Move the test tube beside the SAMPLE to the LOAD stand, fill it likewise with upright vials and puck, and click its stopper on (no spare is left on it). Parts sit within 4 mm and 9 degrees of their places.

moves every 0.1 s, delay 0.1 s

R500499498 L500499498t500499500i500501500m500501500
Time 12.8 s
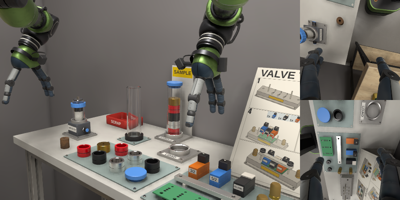C512 R533541418500600500558500582126t500425646i512574647m488574647e531461350 L406542475500600500442500418126t500575645i512426647m488426647e425470404

R501499500501501500500 L501498499501502500500t500491500i500509500m500509500
R503500502503501499500 L503497500501504500500t500488500i500512500m500512500
R507500506506503499500 L508495502502509499500t500489500i500511500m500511500
R512500511509505498500 L513493505502514499500t500489500i500511500m500511500
R521496512511507498500 L519490506503519499500t500489500i500511500m500511500
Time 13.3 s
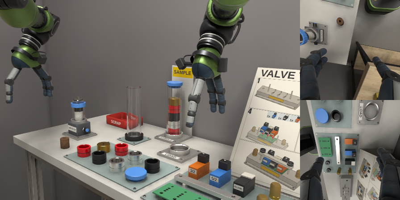C512 R534541420501600503559497581126t500425646i512574647m488574647e531461350 L407541475500600501439501421109t500564646i512438647m488438647e425470403

R531491511512509497500 L524487508503522499500t500489500i500511500m500511500
R540488504512509497500 L527485508503524499500t500489500i500511500m500511500
R545489494512509497500 L530483508502525500500t500489500i500511500m500511500
R545493486511509497500 L532482507501525500500t500497500i500502500m500502500
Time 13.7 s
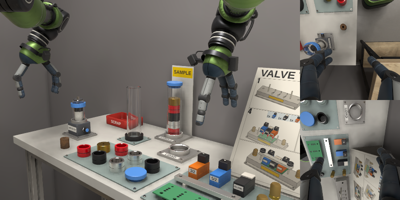C512 R545539424505598517566484573126t500425646i512574647m488574647e535467343 L415537479503600504420504440080t500549646i512452647m488452647e430473400

R542496481510508497500 L533482507501525500500t500487499i500510500m500510500
R534498481508507497500 L535482507500525500500t500498500i500501500m500501500
R524499485506505498500 L535483506500525500500t500487498i500511499m500511499
R514499490 L536484506500525500500t500502500i500500499m500500499
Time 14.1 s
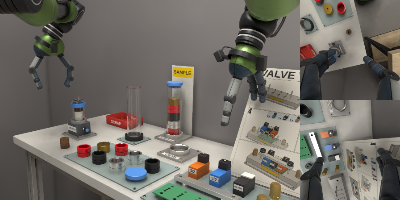C512 R558538420509596526572475565126t500425646i512574647m488574647e538472334 L425532481503600503407504463064t500540646i512459647m488459647e434473399

R506499495502501499500 L536486506500525500500
L536487506500525500500i500497500m500497500
L536489505500525500500
L536490504500525500500
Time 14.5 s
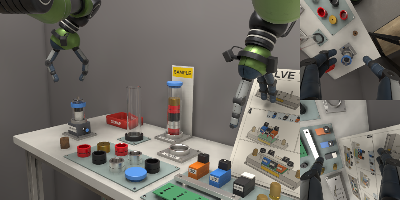C512 R561537418511595529573472563126t500425646i512574647m488574647e538474331 L439527484504600502400504495065t500542646i512460646m488460646e440473398

L536492504500525500500
L537493504500525501500
L536494504500525501500
L536495504500525501500
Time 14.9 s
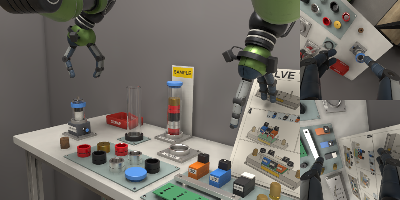C512 R561537418511595529573472563126t500425646i512574647m488574647e538475331 L451524486504600500403503524065t500542646i512459646m488459646e444473398

L536496504500525500500
L536497504501525500500
L536498503501525500500
L537498503501525500500
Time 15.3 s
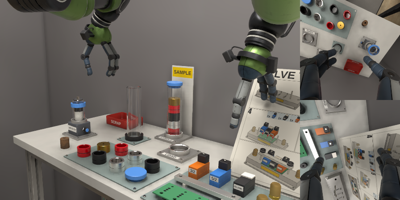C512 R561538418511595529573472563126t500425646i512574647m488574647e538475331 L463524488503600499414503551065t500542646i512459646m488459646e449472398

L537498503501525501500
L537499503501525501500
L536499503501525501500
L535499503501524500500
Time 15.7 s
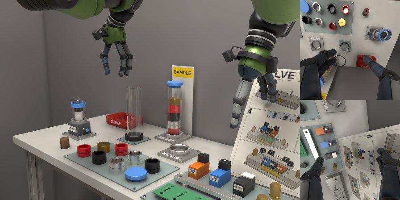C512 R561537418511595529573472563126t500425646i512574647m488574647e538475331 L475524490501600499433502574065t500542646i512459646m488459646e453471398

L533499503502522500500
L527499502501518500500
R500499498 L520499501501513500500
L512498500501508500500
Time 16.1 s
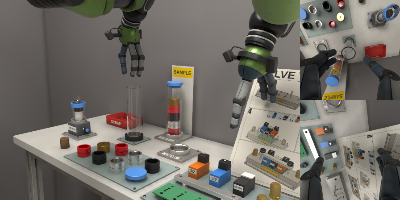C512 R561538418511595529573472563126t500425646i512574647m488574647e538475331 L486524491500600499453501588065t500542646i512459646m488459646e456470398

L505499499501504500500
hold
hold
hold
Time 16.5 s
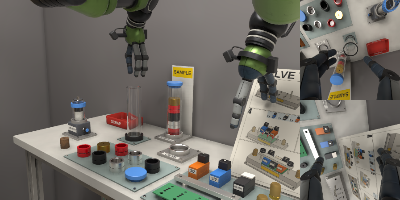C512 R561537418511595529573472563126t500425646i512574647m488574647e538475331 L488524491500600500458500591065t500542646i512459646m488459646e456470398

hold
hold
R500499498 L500498498
L500497497
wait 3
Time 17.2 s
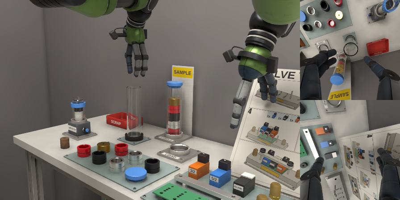C512 R561537417511595529573472563126t500425646i512574647m488574647e538475331 L488523491500600500458500591065t500542646i512459646m488459646e456470397

L499500499
L499503499
L498509500
L496519500
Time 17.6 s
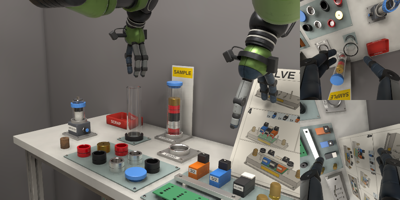C512 R561537417511595529573472563126t500425646i512574647m488574647e538475331 L488524491500600500458500591065t500542646i512459646m488459646e456470397

L495529501
L496536500
L498537500
L500530499
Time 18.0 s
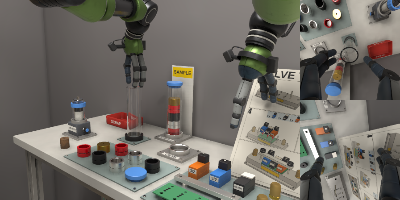C512 R561537417511595529573472563126t500425646i512574647m488574647e538475331 L487536492500600500458500591065t500542646i512459646m488459646e456470398

L500521499t500496500i500504500m500504500
L500512498t500488500i500512500m500512500
R500499498 L500506498t500488500i500512500m500512500
Lt500489500i500511500m500511500
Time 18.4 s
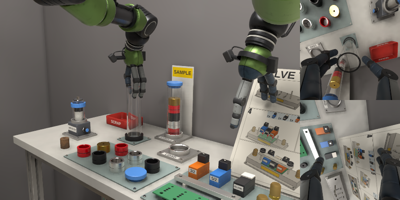C512 R561537417511595529573472563126t500425646i512574647m488574647e538475331 L487542492500600500458500591048t500533646i512468646m488468646e456469399

Lt500493498i500505499m500506499
Lt500483495i500512497m500513497
L499500499t500473490i500520494m500521494
Lt500472489i500521493m500522493
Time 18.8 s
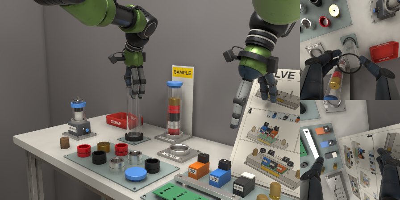C512 R561537417511595529573472563126t500425646i512574647m488574647e538475331 L487542492500600500458500591041t500529645i512471646m488470646e456469399

Lt500472489i500523493m500524493
L500496498t500473490
L500491498
L500483498
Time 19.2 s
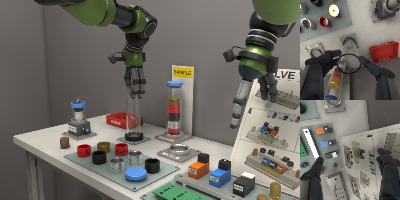C512 R561537417511595529573472563126t500425646i512574647m488574647e538475331 L487541492500600500458500591040t500528644i512471646m488470646e456469399

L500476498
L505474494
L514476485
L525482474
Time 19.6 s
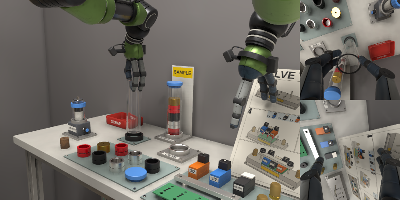C512 R561537417511595529573472563126t500425646i512574647m488574647e538475331 L488534491500600500458500591040t500528644i512471646m488470646e456471397

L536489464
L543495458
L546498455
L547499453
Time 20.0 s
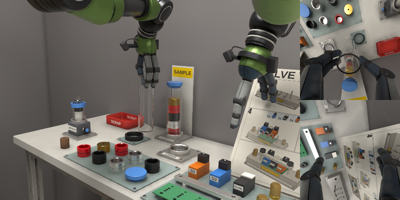C512 R561537417511595529573472563126t500425646i512574647m488574647e538475331 L499532480500600501458500591040t500528644i512471646m488470646e459473392

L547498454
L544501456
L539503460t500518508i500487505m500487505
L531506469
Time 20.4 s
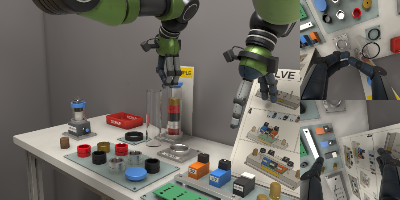C512 R561537417511595529573472563126t500425646i512574647m488574647e538475331 L517532464500600501458499591000t500506638i512490641m488490641e465475384

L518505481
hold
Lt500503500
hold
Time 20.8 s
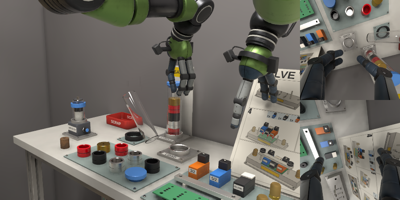C512 R562537417511595529573472563126t500425646i512574647m488574647e538475331 L521533459500600501458499591034t500526646i512475646m488475647e467475382

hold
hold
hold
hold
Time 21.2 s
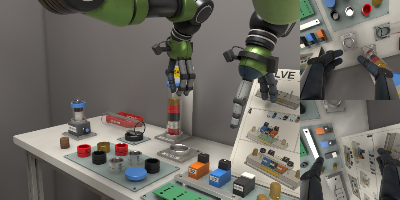C512 R561537417511595529573472563126t500425646i512574647m488574647e538475331 L521533459500600500458500591035t500527645i512475646m488474647e467475382

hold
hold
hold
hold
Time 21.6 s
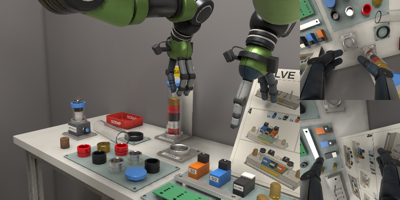C512 R561537417511595529573472563126t500425646i512574647m488574647e538475331 L521533459500600500458500591035t500527645i512475646m488474647e467475382

hold
L495500501500499500500t500507500i500493500m500493500
L490501504t500515500i500484500m500485500
L479504511500497500500t500516500i500484500m500484500
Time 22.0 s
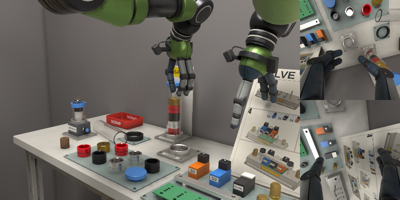C512 R562537417511595529573472563126t500425646i512574647m488574647e538475331 L520534460500600500457500590047t500533645i512469647m488469647e466475382

L470506517500496500500t500511500
L459509523500494500500
L451511527500493500500
L446512529501493500500
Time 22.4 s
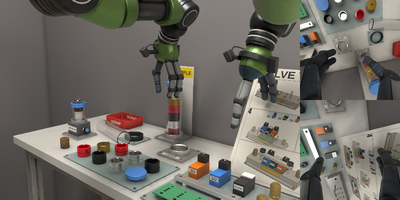C512 R562537417511595529573472563126t500425646i512574647m488574647e538475331 L510536466500600500453500588068t500543645i512458646m488458647e463475384

L445512530501493500500
L445512530501493500500
L445511530500492500500
L445511531500492500500
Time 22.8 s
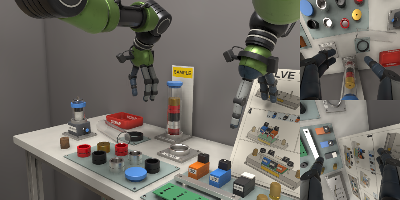C512 R561537417511595529573472563126t500425646i512574647m488574647e538475331 L490541477500600500445500583068t500544645i512458646m488458647e455476388

L446511530500492500500
L451511527501493501500
L457509524501494501500
L468506517501496501500
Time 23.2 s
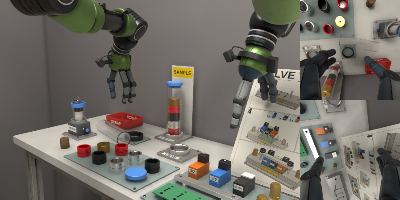C512 R561537417511595529573472563126t500425646i512574647m488574647e538475331 L474544486500600500438500579068t500544645i512458646m488458647e451474393

L478503511501497500500
L489500505
hold
L499499499
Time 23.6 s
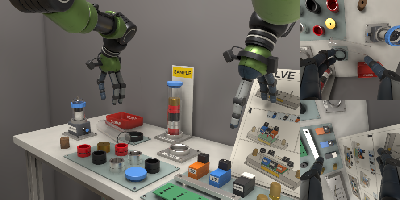C512 R561537417511595529573472563126t500425646i512574647m488574647e538475331 L467546491500600500436500577068t500544645i512458646m488458647e449473397

hold
hold
R501497499501500500500 L499495499500494499500t500497500i500502500m500502500
R502495499502500499500 L498492500500488498500t500493500i500505500m500505500
R504490499504500498500 L497488502500482497500t500497500i500502500m500502500
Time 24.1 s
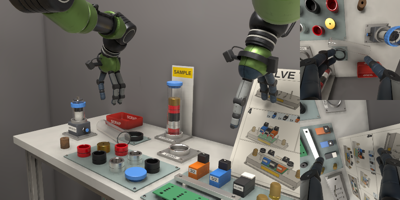C512 R561537417511595529573472563126t500425646i512574647m488574647e538475330 L467546491500600501433500574067t500542645i512458646m488458647e449472397

R506486500506500497500 L497487502500479496500t500501500i500499500m500499500
R507482500507500496500 L496486502500478495500i500498500m500498500
R508480499508501496500 L496486502500477495500m500499500
R508479498508501496500 L496486502500477496500
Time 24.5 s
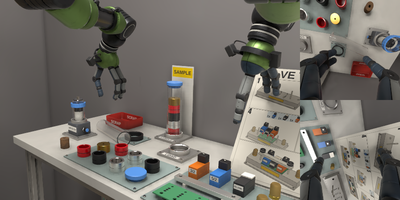C512 R564533418515592535572465561126t500425646i512574647m488574647e537477327 L466542492505600501418504557065t500541645i512459646m488459647e449470400

R508477498508501495500 L496485502500477496500
R507477497508500495500 L496485502500477496500
R507476497508500495500 L496486502500477496500
R507476496508500495500 L496486502500477496500
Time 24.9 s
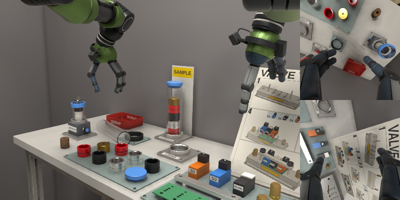C512 R566525418520588544570456556126t500425646i512574647m488574647e536479322 L465537493510599504406508532065t500542645i512459646m488459647e449468404

R507475495508501495500 L496486502500477496500
R507475494509501495500 L496486502500477495500
R506475493509501496500 L496486502500477495500
R506474492508501495500 L496485502501478496500
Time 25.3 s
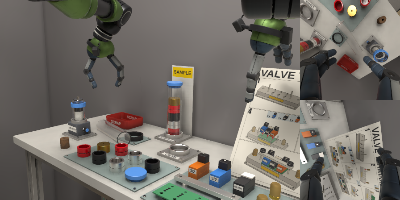C512 R568518417524583551568448552126t500425646i512574647m488574647e535481319 L464534494513599507401512509065t500542645i512459646m488459647e449466406

R505475492508501495500 L497486501500478496500
R505474491508500495500 L497486501500477496500
R504475490507500496500 L496486502500477495500
R504476491507501496500 L496485502500477495500
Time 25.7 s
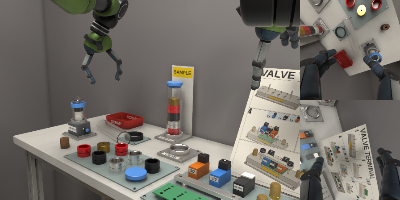C512 R570509415529576558565440546126t500425646i512574647m488574647e534483315 L463529495516598511403517483065t500542645i512459646m488459647e448464409

R503478491506501496500 L496486502500478495500
R502483492505501497500 L497487501500479496500
R501488494504500498500 L497488501500481497500
R501494496502500499500 L498491500500487498500
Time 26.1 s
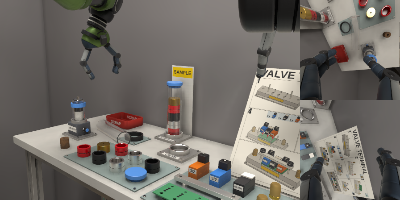C512 R571501412533570563563434541126t500425646i512574647m488574647e533485311 L461524497517597516413523456065t500542645i512459646m488459647e446462411

hold
L500498499
hold
hold
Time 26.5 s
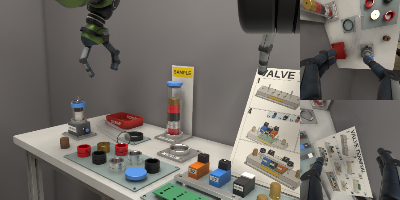C512 R572500412533569564562433540126t500425646i512574647m488574647e532485310 L461523497517597518417524449065t500542645i512459646m488459647e446462412

hold
R500500498 L500500498
R500505498e501505502 L500505498e501504502
R500512499e501513502 L500512498e501511502
R500520499e501521502 L500520498e501520502
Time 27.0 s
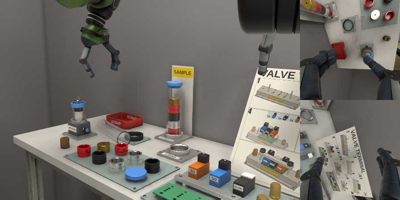C512 R572501412533569564562433540126t500425646i512574647m488574647e532485310 L461524497517597518417524449065t500542645i512459646m488459647e446462412

R500527499e500525501 L500526499e501524502
R500533499e500527499 L500532499e501525502
R500532498e500527499 L500531499e501525502
R500529498e500527500 L500528498e501525502
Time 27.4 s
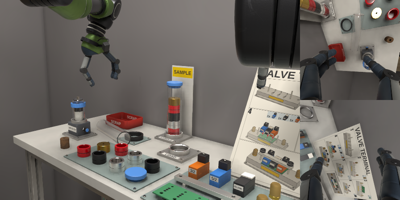C512 R572511412533569564562433540126t500425646i512574647m488574647e532495310 L461534497517597517417524449065t500542645i512459646m488459647e446472412

R500526498e501526501 L500525498e501525501
R500526498e501526502 L500525498e501525501
R500526499e501526502 L500526498e501525502
R500526499e501526502 L500526498e501525502
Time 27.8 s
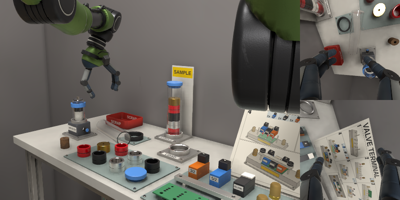C512 R572520412533569564562433540126t500425646i512574647m488574647e532504310 L461543497517597518417524449065t500542645i512459646m488459647e446481412

R500525499e501526502 L501525498e501525502
R500525498e501526502 L500525498e501525502
R500525498e501526502 L500524498e501525502
R501525498e501526502 L500524499e500525502
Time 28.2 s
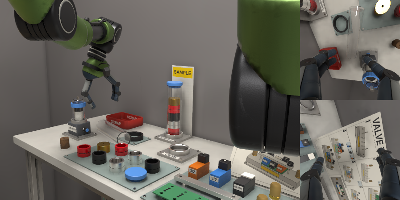C512 R572529412533569564562433540126t500425646i512574647m488574647e532513310 L461552497517597517417524449065t500542645i512459646m488459647e446490412

R501525499e501526502 L500523499e501525502
R500522499e501526503 L500521499e501525502
R500516499e502522503 L500516499e500522501
hold
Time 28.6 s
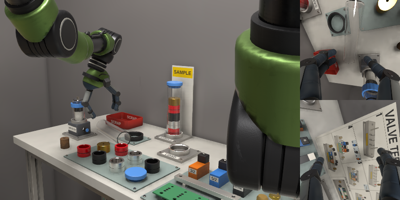C512 R572537412533569564562433540126t500425646i512574647m488574647e532522310 L461560497517597517417524449065t500542645i512459646m488459647e446499412

hold
hold
R500501498
hold
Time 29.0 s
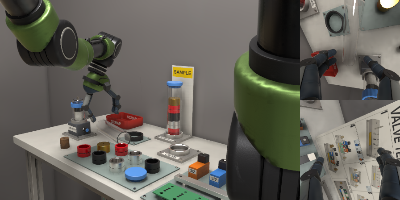C512 R572539412533569564562433540126t500425646i512574647m488574647e533523310 L461562497517597518417524449065t500542645i512459646m488459647e446500412

hold
hold
L501503499
L502508499500499500500
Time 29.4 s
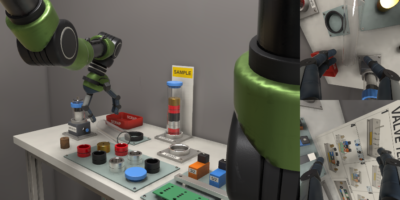C512 R572539412533569564562433540126t500425646i512574647m488574647e532523310 L461562497517597517417524449065t500542645i512459646m488459647e446500412

L503516500
L504523501500498500500
L504525502
L504522502
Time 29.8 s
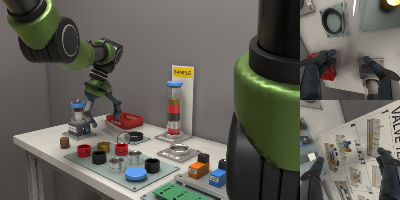C512 R572539412533569564562433540126t500425646i512574647m488574647e532523310 L462568498517597517418524448065t500542645i512459646m488459647e446499413

L503517502
L502513501t500496500i500504500m500504500
L502508500t500488500i500512500m500512500
L501505499t500488500i500512500m500512500
